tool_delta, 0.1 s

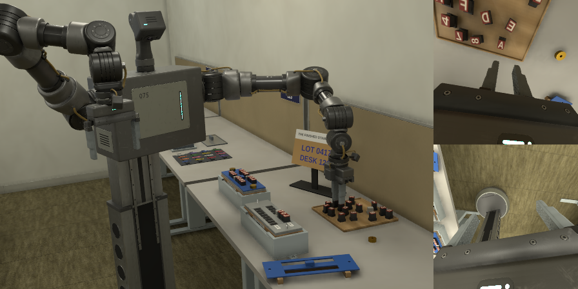R -279 322 1226, 0 100 0, -79 0 -61, 110. L 380 648 1616, 0 100 0, 36 0 -93, 27. Base. Camera 750, -2 26 97, 100 6 0

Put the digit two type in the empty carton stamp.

R500500500 L557504511500500447500 B500500500
